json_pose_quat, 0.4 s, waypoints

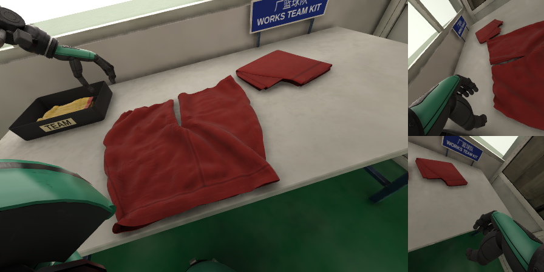R 528 -166 980, 0 7 -100, 100 1 0, 48, tips 15 15 124, 21 78 125, 4 78 125, -13 78 122, -27 80 109. L 420 649 944, -2 -6 -100, -95 31 0, 57, tips 15 -11 124, 21 -83 126, 4 -83 125, -12 -84 122, -27 -85 109. Base. Head 33 33. Camera 196 49 1163, 52 46 -72, 52 -84 -15
{"right": {"position": [0.528, -0.166, 0.980], "rotation": [0.026, -0.704, -0.710, -0.023], "gripper": 0.048, "thumb": [0.015, 0.015, 0.124], "index": [0.021, 0.078, 0.125], "middle": [0.004, 0.078, 0.125], "ring": [-0.013, 0.078, 0.122], "little": [-0.027, 0.080, 0.109]}, "left": {"position": [0.420, 0.649, 0.944], "rotation": [0.025, 0.585, -0.810, 0.020], "gripper": 0.057, "thumb": [0.015, -0.011, 0.124], "index": [0.021, -0.083, 0.126], "middle": [0.004, -0.083, 0.125], "ring": [-0.012, -0.084, 0.122], "little": [-0.027, -0.085, 0.109]}, "base": [0.000, 0.000, 0.000], "head": [0.575, 0.575]}

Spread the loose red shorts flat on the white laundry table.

{"right": {"thumb": [0.015, 0.016, 0.124], "index": [0.022, 0.078, 0.125], "little": [-0.027, 0.081, 0.109]}, "left": {"position": [0.417, 0.675, 0.939], "rotation": [0.025, 0.583, -0.812, 0.016], "thumb": [0.015, -0.010, 0.124]}, "head": [0.573, 0.574]}
